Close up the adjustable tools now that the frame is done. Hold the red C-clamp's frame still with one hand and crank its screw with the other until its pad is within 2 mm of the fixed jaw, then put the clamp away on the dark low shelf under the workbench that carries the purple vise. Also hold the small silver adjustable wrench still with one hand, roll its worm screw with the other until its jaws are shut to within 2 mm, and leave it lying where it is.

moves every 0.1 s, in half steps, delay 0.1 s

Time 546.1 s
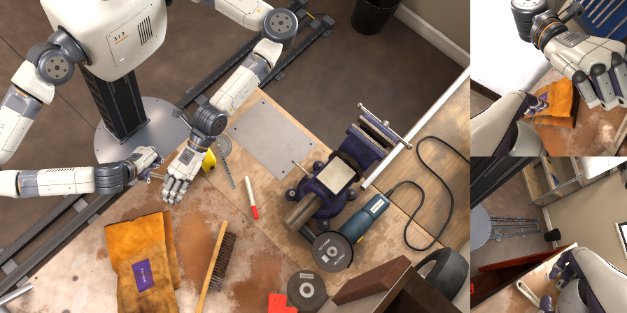C569 R453843370540591494523496597015t517526606i517568608m507543574r490540566l478539560e350796344 L474831355496594465561530573096t515512623i521396625m504394625r488393621l472398604e541779453

Lt499517491i500480489m500485491r500489494l500493496
Lt500520486i500480486m500483488r500485491l498486489
Lt498514488i500484486m501484487r500484489l498485487
Lt500508492i500491490m501490491r500490492l498485486
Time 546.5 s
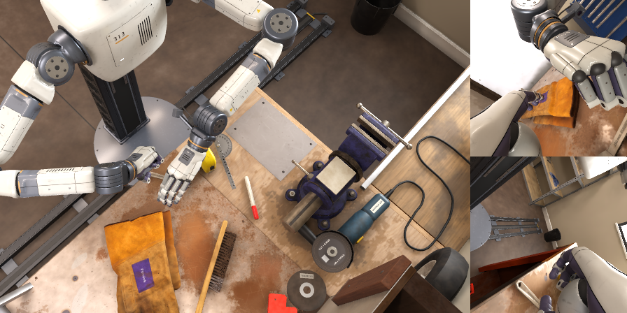C569 R453843370541591494523496597015t517526606i517568608m507543574r490540566l478539560e350796344 L474831355496594465561530573096t515532612i521376614m504378615r488381614l471388596e541779453

Lt501503496i500496495r500491492l498490490
Lm500498498l499495494
R500502500 L500502500
R500524500 L494518496
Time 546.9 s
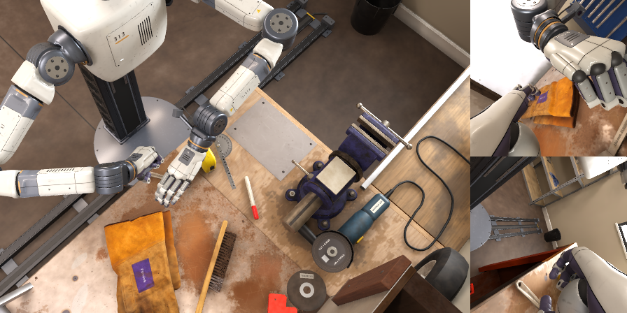C569 R453843370540591494523496597015t517526606i517568608m507543574r490540566l478539560e350796344 L474831355496594465561530573096t515536606i521371607m504370608r488370605l469376585e541779453

R500552500 L486538493
R500564500 L480552490500502500500
R499556498498502501500 L479554488
R499542498 L485538492
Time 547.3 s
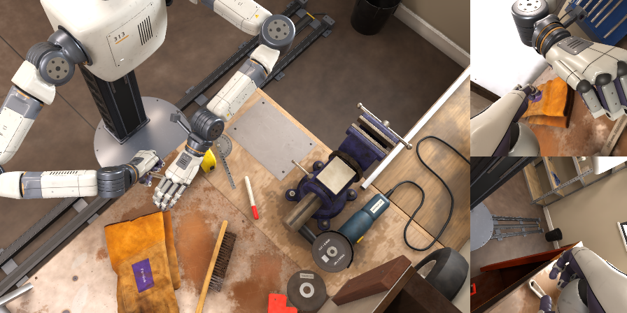C569 R453852370540591494523496597015t517526606i517568608m507543574r490540566l478539560e351799345 L471838353496594465562530573096t515536606i521371607m504370608r488369604l470377586e539784451

R498530501 L492520497
R501516502
hold
R500502500
